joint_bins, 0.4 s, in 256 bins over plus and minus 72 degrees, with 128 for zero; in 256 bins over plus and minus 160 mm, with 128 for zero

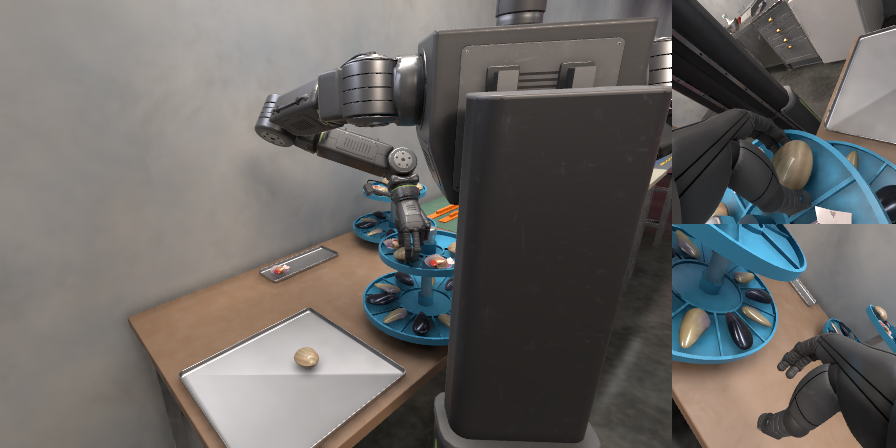R joints 71 55 -120 121 -149 25 -149, 352 -118 132, 0 0 -100, 43 90 0, 49, tips 13 9 104, 20 70 105, 5 70 105, -8 34 55, -18 33 50. L joints 79 47 -119 134 97 -64 -88, 197 135 203, 0 0 -100, 98 22 0, 48, tips 12 -7 105, 20 -69 105, 5 -66 105, -8 -35 47, -18 -35 43. Torso joints 909. Base. Camera -565 217 566, 93 9 -35, 8 -100 -5

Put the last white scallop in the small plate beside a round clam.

128 128 128 128 128 128 128 155 128 128 128 128 128 128 128 128 128 128 128 128 128 128 128 130 129 129 130 130 127 129 170 128 129 128 128 127 128 128 125 128 128 129 130 128 129 131 128 128 128 128
